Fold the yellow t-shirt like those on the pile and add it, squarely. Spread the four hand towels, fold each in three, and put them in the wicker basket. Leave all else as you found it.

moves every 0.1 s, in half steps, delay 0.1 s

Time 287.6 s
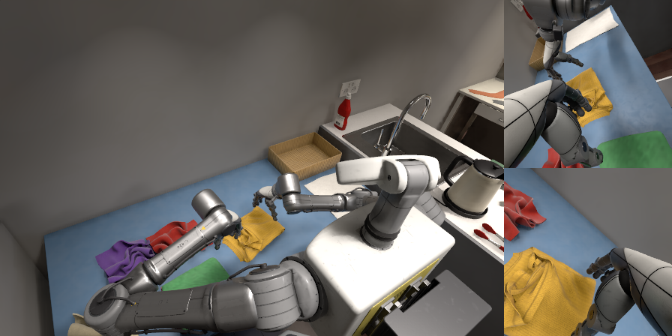C541 R528744458505600492440509579100t509493633i525609636m507609635r488609632e626718451 L493723405487598483439479424068t512491634i525407636m506407636r488406631e432688327

R485522484505536503500
R485524484505536503500t500499500
R487526484506536501500
R487526484506536501500r500501499
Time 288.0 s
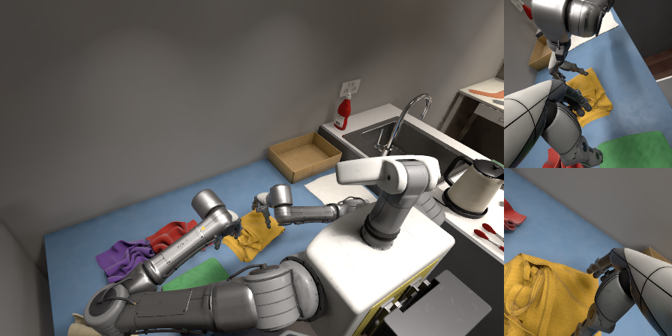C541 R525749455502600494463506593101t509492633i525610636m507610635r488610632e619725444 L492723405487598483439479424068t512491634i525407636m506407636r488406631e432688327

R488526486506534501500
R490526487504530501500
R492526489504526499500
R494524491504522499500e475510482
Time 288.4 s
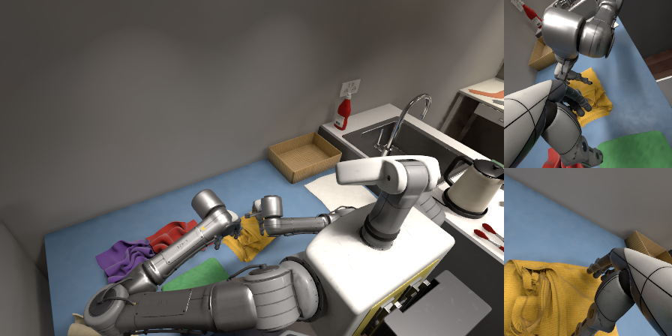C541 R522755452500600497486503599102t509492633i525610636m507610635r488611631e611730436 L492723405487598483439479424068t512491634i525407636m506407636r488406631e432688327

R495522495504516501500e484506488
R497520496504510501500
R502520498502506500500
R504520497502502500500
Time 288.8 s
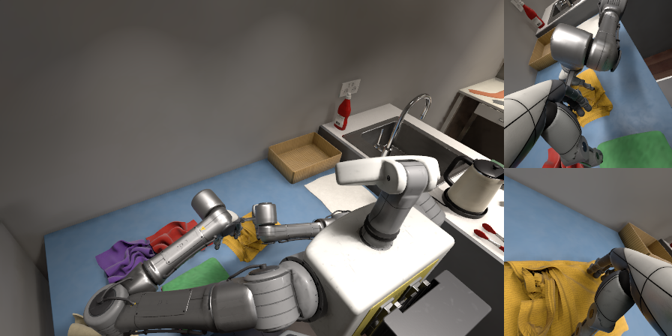C541 R521760451500600500497500600102t509492633i525610636m507610635r488611631e608732433 L492723405487598483439479424068t512491634i525407636m506407636r488406631e432688327

R502518500
R502518500
R502518500
R502516498502500500500
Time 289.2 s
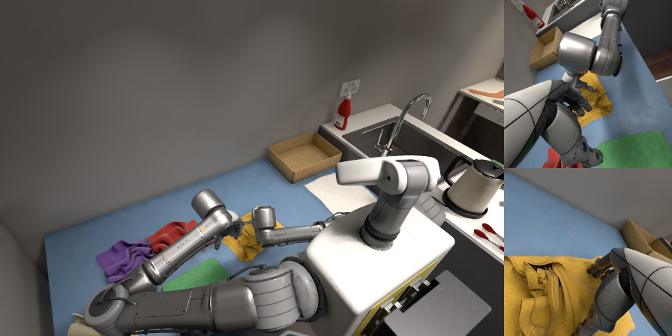C541 R521765451500600501497499600102t509492633i525610636m507610635r488611631e608733431 L492723405487598483439479424068t512491634i525407636m506407636r488406631e432688327

R502514498
R504514499
R504512499
R502510500m499501500
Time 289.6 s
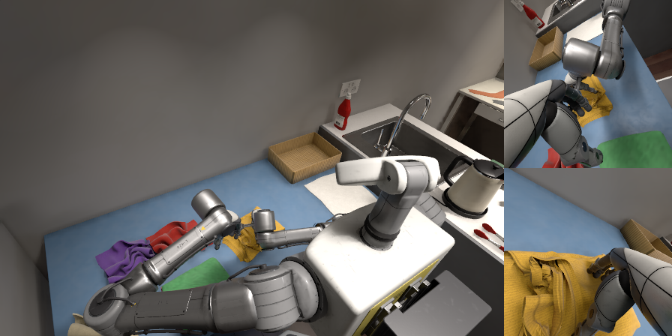C541 R521767451500600502497498600102t509492633i525611635m507610635r488611631e609733430 L492723405487598483439479424068t512491634i525407636m506407636r488406631e432688327

R502508500
hold
hold
R504506499498496500500
R504506499498490500500
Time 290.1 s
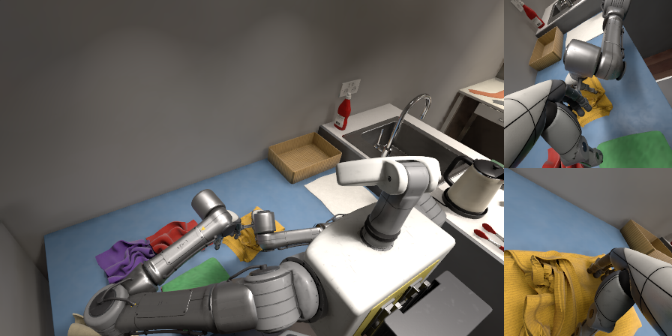C541 R521768451500600503497497600103t509492633i525611635m506611635r488611631e609733430 L492723405487598483439479424068t512491634i525407636m506407636r488406631e432688327

R504506499498484500500e517492518
R504506501498480500500
R502506502496478501500m501500501
R502506500496476501500
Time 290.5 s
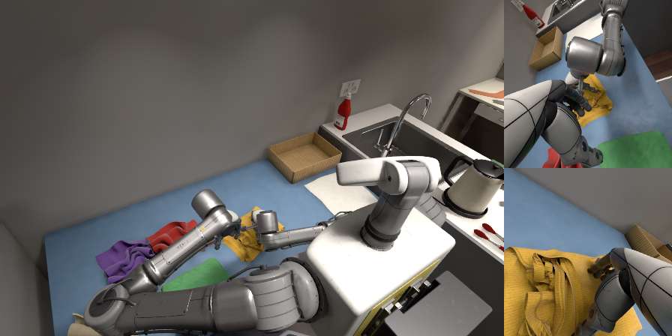C541 R521768451500600503487497599103t509492633i524611635m506611635r488611631e612732433 L493723405487598483439479424068t512491634i525407636m506407636r488406631e432688327

R504508497498476500500
R504508499498476500500i502497501
R504508499496476499500m502500500
R504508499496476499500t500501500
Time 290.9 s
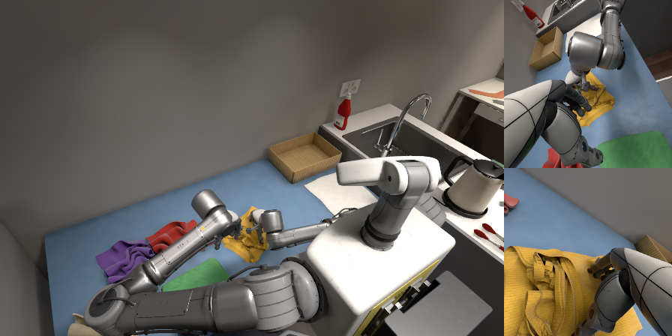C541 R521768451499600503472497596104t509492633i524612635m506611636r488611631e616731436 L493723405487598483439479424068t512491634i525407636m506407636r488406631e432688327

R502508498496476501500i502496501e522484523
R502508498496476501500t500501500
R502508500496476499500t500502500
R504508499496476499500i501496501
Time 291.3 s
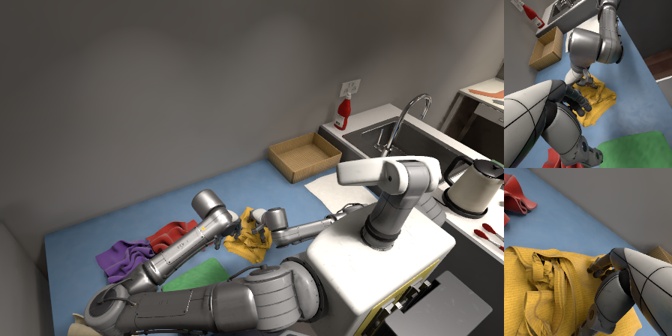C541 R521768451498600503457497590103t509492633i525611635m507611635r488611631e620728440 L493723405487598483439479424068t512491634i525407636m506407636r488406631e432688327

R504508497496476501500t501504501
R504510497496476501500
R504510497496476499500i500495502
R504510499498476498500
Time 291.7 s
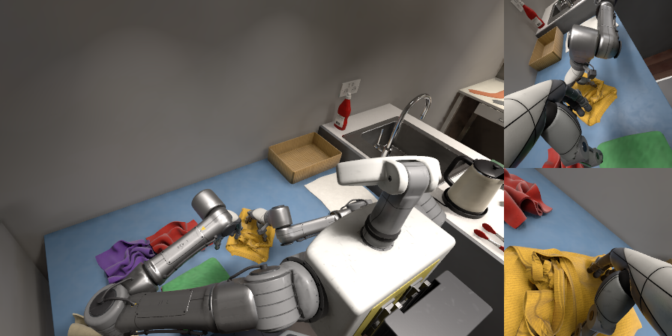C541 R521768451498600502443497582101t509494633i525611635m507611635r488611631e625725444 L493723405487598483439479424068t512491634i525407636m506407636r488406631e432688327

R504510499498476498500m500499501
R504510497496476499500e514478524
R504510497496476499500
R504510499496476499500
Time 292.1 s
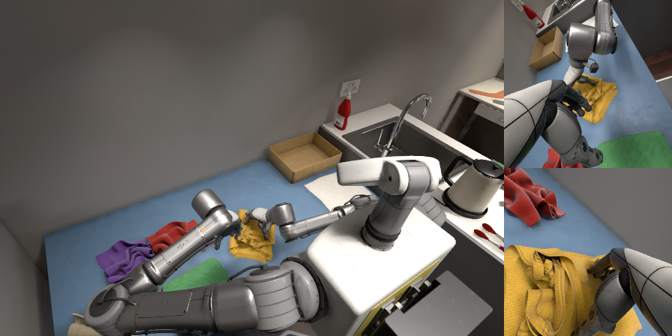C541 R521768452497600502430497572100t509494634i524610636m506611635r488611631e628722448 L493723405487598483439479424068t512491634i525407636m506407636r488406631e432688327

R504512497497476496500
R504512497497476496500m501500500
R504512497495476497500i502496501
R504512497496476499500
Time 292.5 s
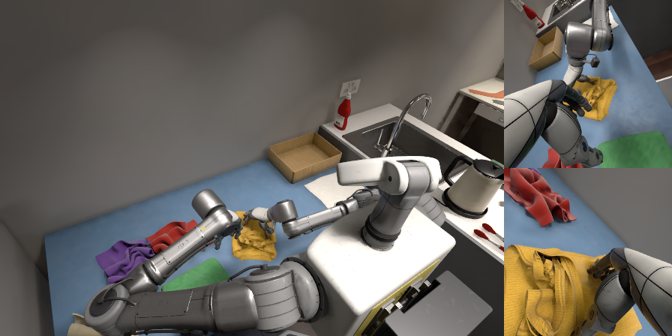C541 R521768452497600502420497560099t509495634i524610636m506610636r488611631e631718451 L493723405487598483439479424068t512491634i525407636m506407636r488406631e432688327

R504512497498480498500
R504512497497486496500
R504512497497492496500
hold
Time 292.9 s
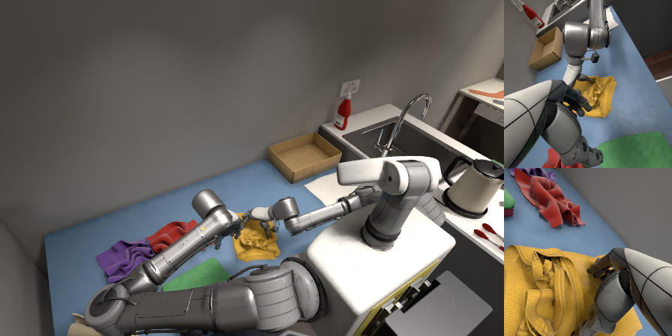C541 R521768452497600502413497549100t509494634i525611635m507610635r488611631e632715454 L493723405487598483439479424068t512491634i525407636m506407636r488406631e432688327

hold
R506512497497492496500m500501500
R506510497497486496500
R504510497495478497500
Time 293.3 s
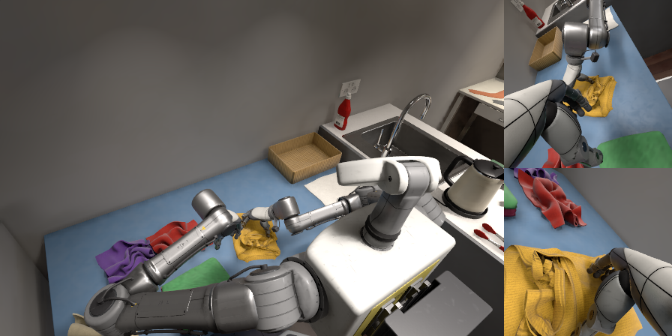C541 R521768452497600501412497547100t509494634i525611635m507610635r488611631e633714455 L493723405487598483439479424068t512491634i525407636m506407636r488406631e432688327

R504508497495472497500
R504508499497470496500
R504508497497470496500i501495501e495458531
R504506497497470496500
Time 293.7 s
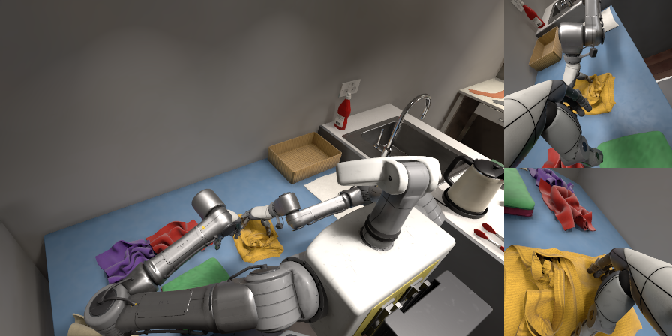C541 R521768452497600500405497531100t509495634i525611635m506611635r488611631e634709459 L493723405487598483439479424068t512491634i525407636m506407636r488406631e432688327

R506506497497470496500
R506506497497470496500
R506506499497470496500m501500501
R504506497497470496500
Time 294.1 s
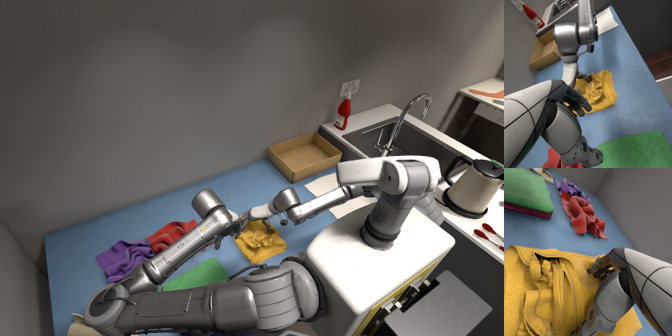C541 R521768452498600499401498511099t510495634i525610635m506611635r488611631e633700464 L493723405487598483439479424068t512491634i525407636m506407636r488406631e432688327

R504506497499470496500
R504506497499470496500
R504506497497470496500
R506506497497470496500i501496502m500501500
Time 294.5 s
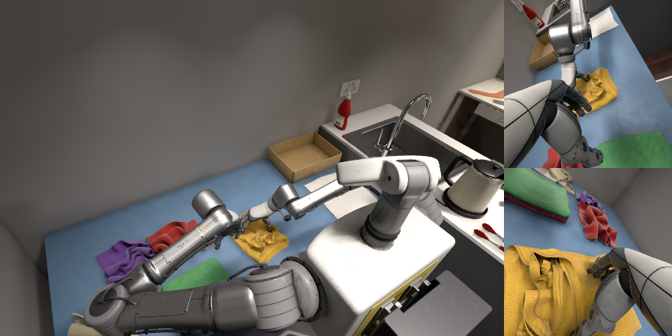C541 R521768452498600499401498490099t510495634i525610635m507610636r488611631e630692469 L493723405487598483439479424068t512491634i525407636m506407636r488406631e432688327

R506506497499470496500
R506506497499470496500
R504506497499470496500
R504506497499470496500e441426522
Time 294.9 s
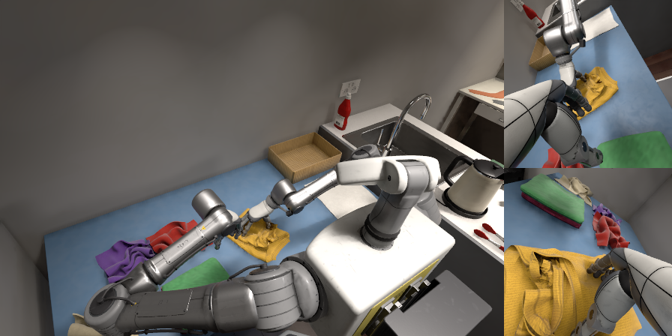C541 R522768451498600498405498470099t510495634i525610636m507611635r488611631e625681474 L493723405487598483439479424068t512491634i525407636m506407636r488406631e432688327

R506506497499472496500
R506506497499472496500
R504506497499470496500
R504506499501470496500e443460501
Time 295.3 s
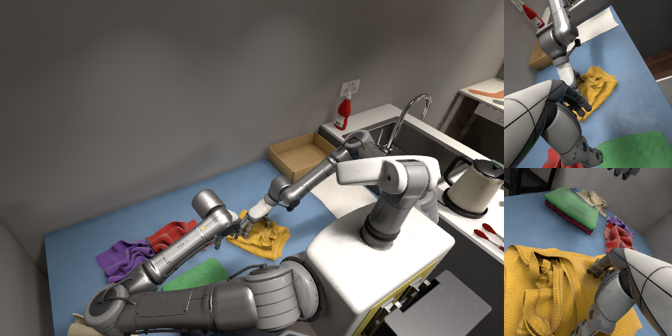C541 R522768451498600497413497451099t510495634i525610636m507611635r488611631e614667478 L493723405487598483439479424068t512491634i525407636m506407636r488406631e432688327

R505506495502470498500i501496501
R507506495499470496500
R507506495499470496500
R505506495500470498500
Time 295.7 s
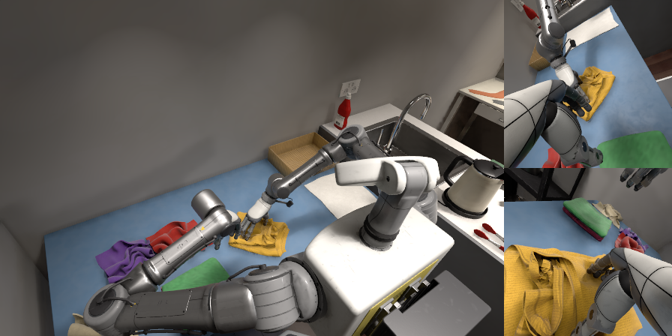C541 R522768452499600497426497433099t510495634i525610636m507611635r488611631e609666477 L493723405487598483439479424068t512491634i525407636m506407636r488406631e432688327

R503504495500470498500i501497501e483524493
R503506495502468498500
R504506497502468498500
R506506497500470498500
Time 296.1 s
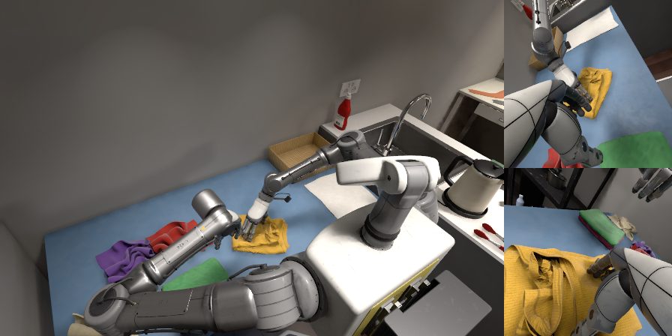C541 R522768451499600497440497420099t510495634i525610636m507611635r488611631e608669476 L493723405487598483439479424068t512491634i525407636m506407636r488406631e432688327

R506506497500470498500i502497501
R506504497502470498500
R504504497502470498500
R504506497502470498500m499500500
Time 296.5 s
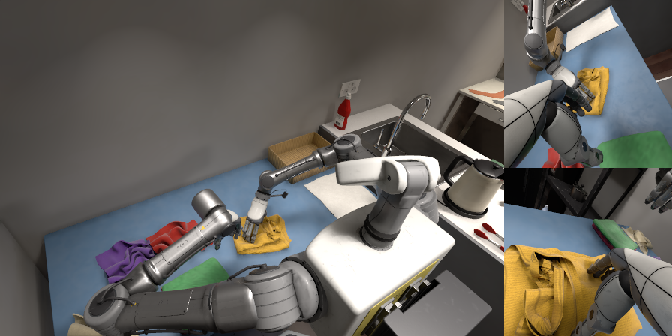C541 R522768451500600496457497410099t510495634i525610636m507611635r488611631e605673475 L493723405487598483439479424068t512491634i525407636m506407636r488406631e432688327

R504506497500470500500i501498500e464510489
R504506497500470500500
R504506499502470500500
R504504499502476500500
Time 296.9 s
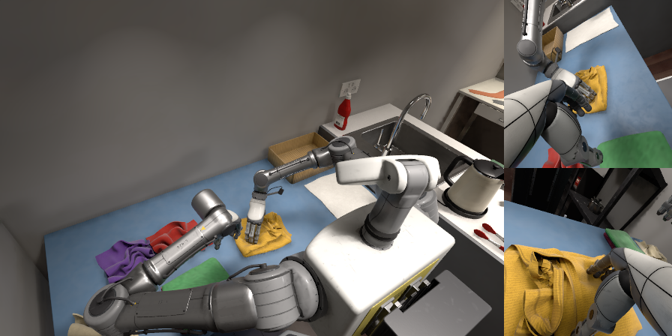C541 R522768451500600496479496402097t510495634i525607636m506610635r488611631e598675473 L492723405487598483439479424068t512491634i525407636m506407636r488406631e432688327

R504506499502482498500i502501499
Ri502502498
Ri502503498m500501500
R506506499i502505497
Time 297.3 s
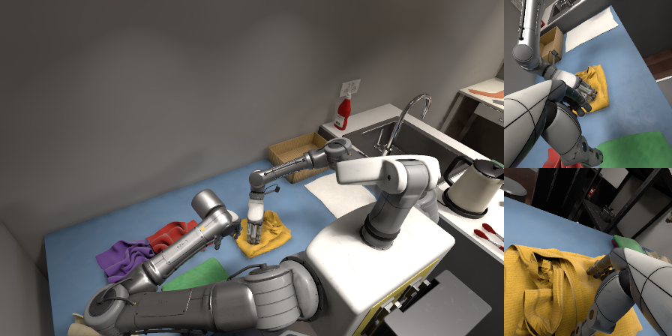C541 R522768451501600496489496401097t510495634i525607636m506610635r488611631e596675472 L492723405487598483439479424068t512491634i525407636m506407636r488406631e432688327

Ri502507497
Ri502508496
Rt500501501i502508496r500499500
R504498499502498500500i502509495 Li500501500
R504490499t500502501i502509496m500499500r500498500 L502500502502502500500i499500500m500501500r500501500
R504480499504500501500t500500499i500497500m500497500 L505502503502504498500r500502500
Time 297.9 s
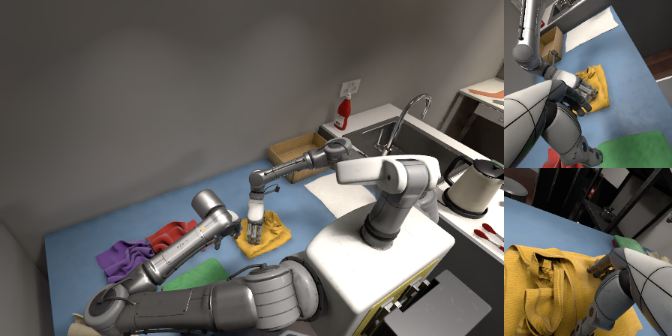C541 R523768451501600496489497401100t510496635i525614634m506611635r488610631e596675473 L492723405487598483439479424068t512491634i525407636m506407636r488406631e432688327

R502466500504502501500t499502500i499490503r500496500 L507504503502506498500t500493500i500503500m500502500r500503500
R500460500504504501500t500511501i498484505m500495501r500495501 L507504505502506498500t500499500i500501500m500502500r500502500
R498460500502506502500t500522502i498482504m500492501r500494501e507468509 L507506505504506499500i501500500m500501500r500503500
R498466500502508502500t500522501i499486502r500496500 L507506505504506499500t500494499i500504499m500504499
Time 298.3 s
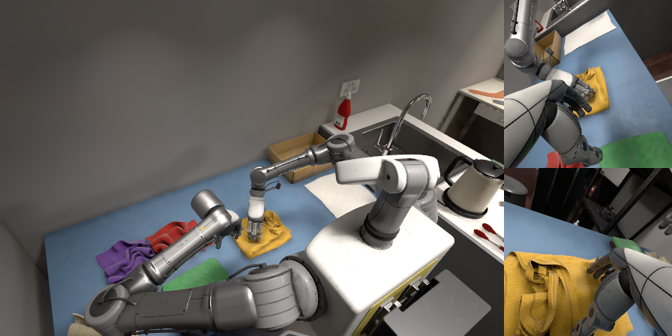C541 R523762451501600499488499401092t510499635i525607635m506608635r488607631e598670474 L493724406488598485436481426063t512488634i525409636m506409636r488409631e432688327

R498472502502508500500t498489498i500504499m500500499r500499500 L507506505502506498500t500499500i500502500m500502500
R500482502t498484497i501507498m500501499 L505504503t500497500i500502500m500502500
Rt497491499i500505499m500499500 Lt500501500i500501500
Rt499493498i500504499m501500500 Li500501500
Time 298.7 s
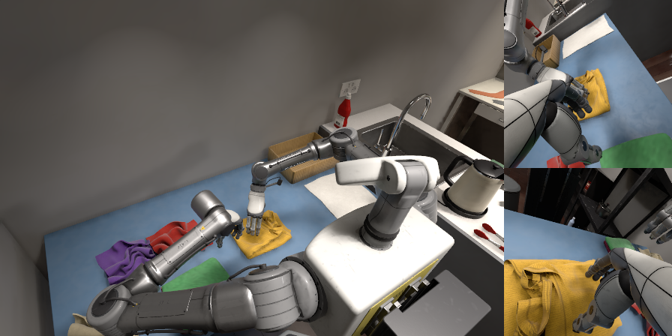C541 R522756452500600501483501401084t511503635i525602636m506604635r488603631e599665476 L494725407489598487433483428060t512487634i525411635m506411635r488411631e433690327

Rt500498499i500501499
R500494498500504500500t499502500i500499500m500499500r500497500 L504500501500502500500t500497500i500503500m500503500r500503500
R492484499502510500500t500500499i500499500m500497500r500498500 L511506504502506500500t500499500i500501500m500501500r500505500
R482474503504518499500t501503500i500496500m500493500r500495500 L518514509504510497500t500491500i500505500m500503500
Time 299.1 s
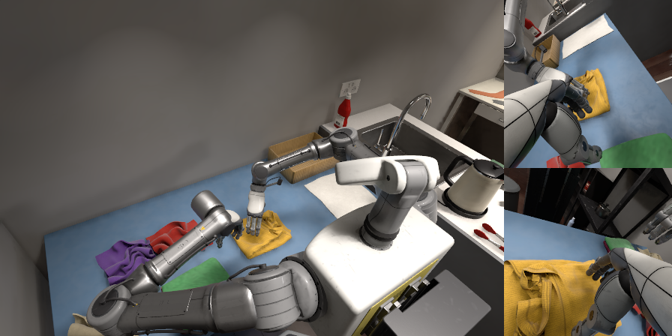C541 R522756452501600500482501402087t510500634i525603635m507603635r488603631e600665476 L494725408489598487433483428058t513486634i525412635m506412636r488411631e433690327

R472468504504528499500t501505500i500493500m500491500r500493500 L523522515505512495500t500498500i500502500m500502500r500501500
R468468503502534500500t501509500i500490500m500489500r500490500 L525528516505514495500t500496500i500503500r500501500
R466472501502534500500t502510500i500490500m500495500r500490500 L525530516505516495500t500501500m500502500
R468478501504532501500t501503500i500496500m500495500r500495500e486472500 L527532516505516495500
